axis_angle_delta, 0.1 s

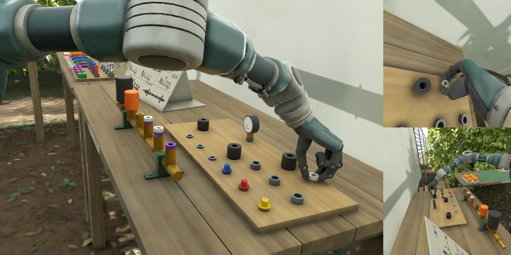R 663 -382 33, -1 0 -100, 87 -50 0, 16, tips 15 30 124, 24 59 125, 6 62 125, -10 40 66, -22 40 58. Base. Camera 94 -815 369, 48 81 -34, 87 -49 4

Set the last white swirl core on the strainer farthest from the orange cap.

position: 0.0 0.0 0.1; gripper: 0.0; thumb: 0.1 1.0 -0.2; index: -0.1 -0.4 -0.1; middle: 0.0 -0.2 0.0; ring: 0.0 0.0 -0.3; little: 0.1 0.1 -0.3
base: 0.0 0.0 0.0
